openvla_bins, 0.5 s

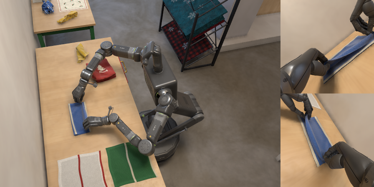R -453 58 1924, -7 63 77, -59 60 -55, 0, tips 16 49 121, 23 55 126, 3 53 125, -12 48 122, -27 50 109. L -381 224 1799, -64 50 58, 76 36 54, 0, tips 16 -50 120, 17 -61 126, 3 -56 124, -12 -52 122, -27 -55 109. Base. Camera 2383, 6 -62 -78

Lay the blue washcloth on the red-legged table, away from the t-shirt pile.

132 127 128 130 129 127 0 128 128 128 128 128 128 128 128 128 128 128 128 128 128 128 132 127 129 128 125 130 0 128 128 128 128 128 128 128 128 128 128 128 128 128 128 128 128 128 128
